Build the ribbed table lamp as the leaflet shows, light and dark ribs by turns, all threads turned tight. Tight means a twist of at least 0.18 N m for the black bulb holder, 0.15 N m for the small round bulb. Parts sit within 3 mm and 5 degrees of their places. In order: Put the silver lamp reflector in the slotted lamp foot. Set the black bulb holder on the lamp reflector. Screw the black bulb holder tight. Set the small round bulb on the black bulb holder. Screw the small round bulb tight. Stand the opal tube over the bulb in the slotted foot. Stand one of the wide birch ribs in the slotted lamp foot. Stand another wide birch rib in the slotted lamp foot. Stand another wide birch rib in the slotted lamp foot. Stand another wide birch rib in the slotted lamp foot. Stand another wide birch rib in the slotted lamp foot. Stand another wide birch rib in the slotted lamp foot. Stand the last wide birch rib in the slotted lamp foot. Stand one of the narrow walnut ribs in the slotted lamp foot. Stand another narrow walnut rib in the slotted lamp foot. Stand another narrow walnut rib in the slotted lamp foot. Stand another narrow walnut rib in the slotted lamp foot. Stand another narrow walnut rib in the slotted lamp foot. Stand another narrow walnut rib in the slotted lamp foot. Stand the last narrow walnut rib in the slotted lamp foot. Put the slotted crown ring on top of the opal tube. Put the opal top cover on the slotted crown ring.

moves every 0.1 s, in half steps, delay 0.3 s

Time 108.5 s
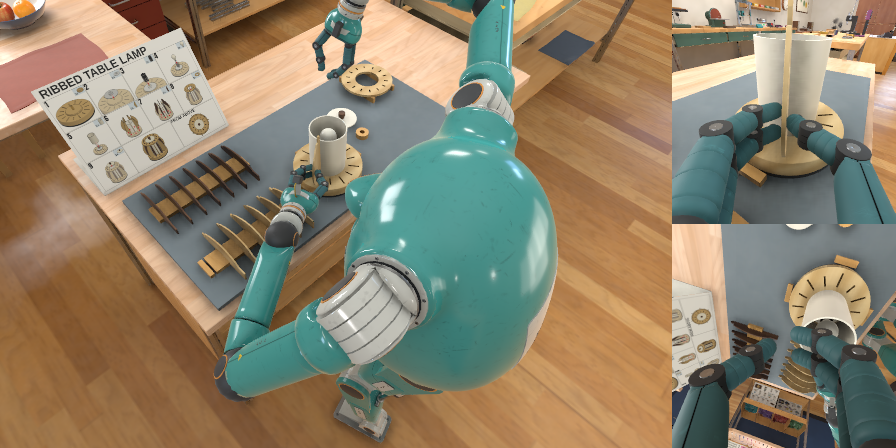C554 R501664488468594496582526449013t500484646i512514647m488514646e593623493 L491709438526516595596501473004t500511646i512490647m488490646e462702310

R392510458482548560500 L423470426468494483500
R395504440479524565500 L409464430459488478500t500502500
R404500426480498567500 L407464431452484478500e442400453
R418496418492472569500 L409464430452480480500e446394459
R430496414506454571500 L410462428451476482500
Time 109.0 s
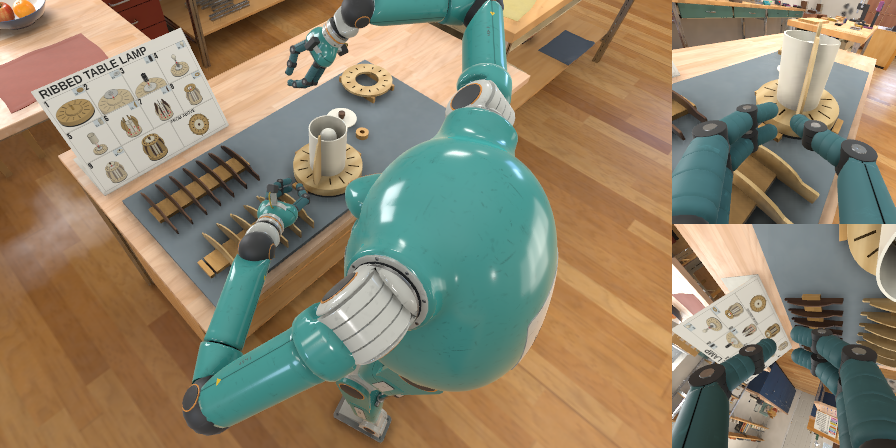C554 R474667480429569508534545417013t500484646i512514647m488514646e587633495 L474702419523534591597485481012t500515646i512486647m488486646e451687292

R447500419523446571500 L411462424453472482500
R459502427537442567500 L416456422456470486500
R468510426546440559500 L424456418458468486500
R473514422549440550500 L430454418462468487500
R476524420542440531500e414450505 L439458423468468489500
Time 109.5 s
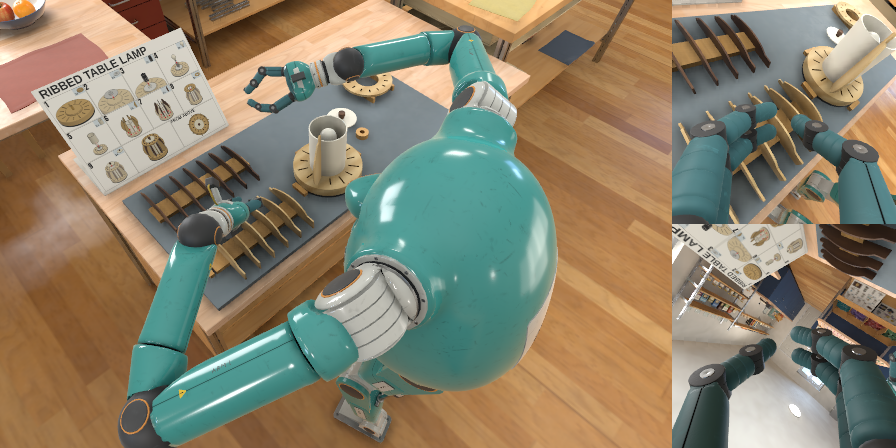C554 R455666455406513469529577443013t500484646i512514647m488514646e582654495 L448691395511571570592467520013t500515646i512485647m488485647e441660281

R478532419537440510500e403446500 L448462428473470491500
R479538417535440495500e394444490 L452462429475470492500
R478550415535444476500e379434477 L450462422475466492500
R474556412541448459500e362420459 L445456417477464494500
R474566407552456445500e351414434 L443456410477462494500
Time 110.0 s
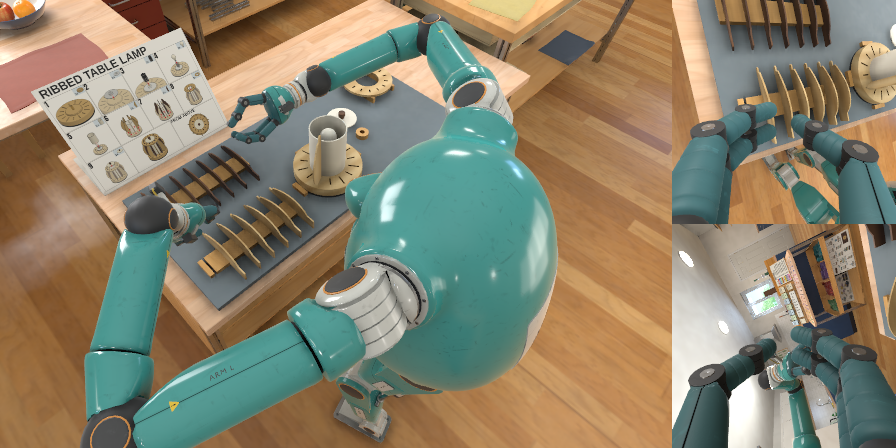C554 R449674432436518426535593493013t500484646i512514647m488514646e558643495 L432680373500587550577469555013t500515646i512485647m488485647e442641272

R472572406562466438500e342406399 L443454405477458494500
R474570413573478444500e346392361 L445450404479458493500
R478570419579486452500e361412334 L450454408484460492500
R480562422585494465500e384438314 L468468439489474496500
R481562422590498477500e406476305 L489490477
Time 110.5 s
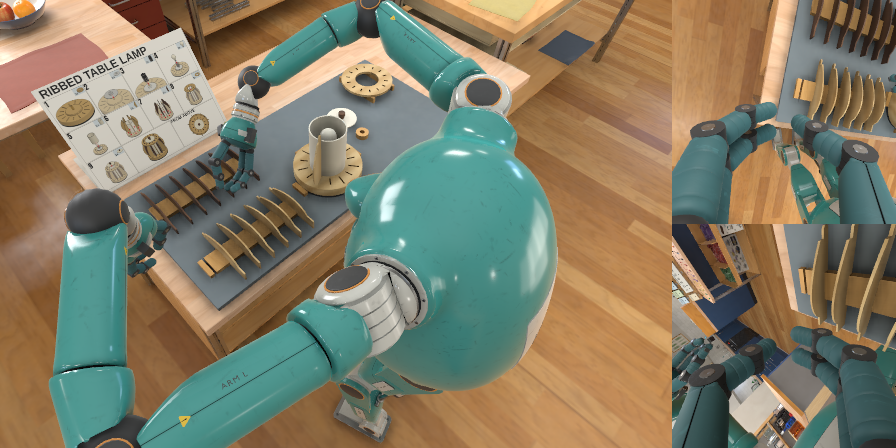C554 R443692409482573434566559547013t500484646i512514647m488514646e517620472 L418668350491595530551478583013t500515646i512485647m488485647e449626264

R484562434578500488500e434512322
R490570448558502492500e457540351
R496552467533502496500 L501500503
R501522485513500500500
hold
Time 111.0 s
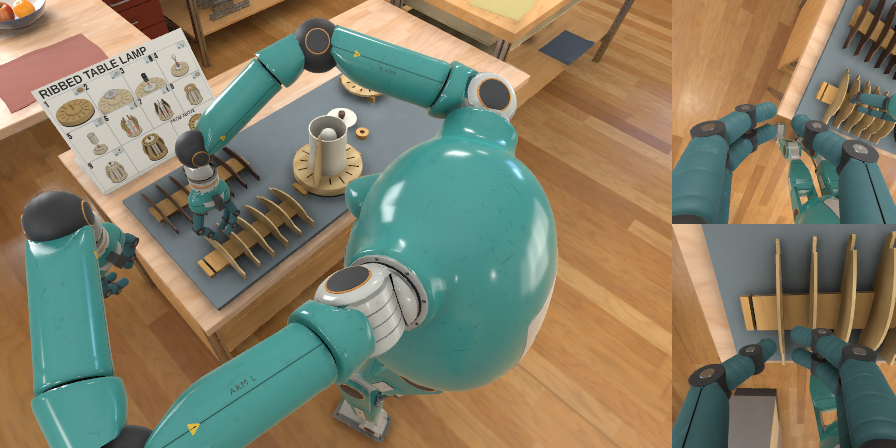C554 R438711393503600499572498569013t500484646i512514647m488514646e494617425 L414664342490596524541482589013t500515646i512485647m488485647e451623262

hold
hold
hold
R501500498
R501500498
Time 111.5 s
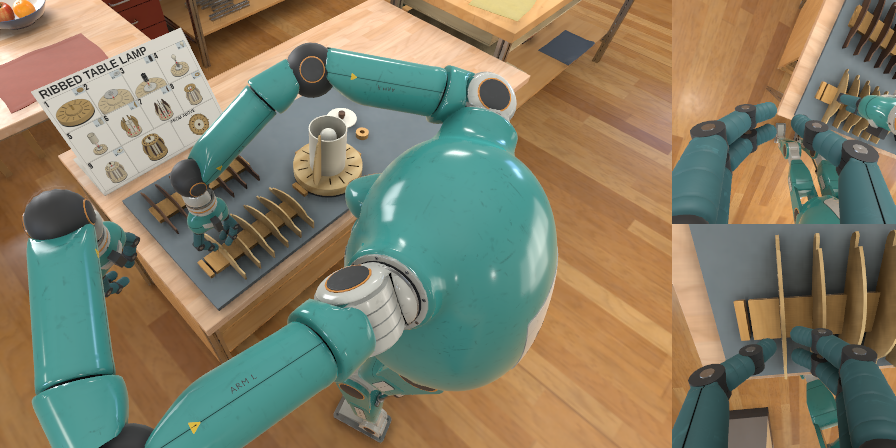C554 R439713391503600505572494569013t500484646i512514647m488514646e493619420 L414664342489596524541482589013t500515646i512485647m488485647e451623262

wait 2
R500512500
R501524503
R501530504
R499532502t500505500i500495500m500496500
R500524500m500495500
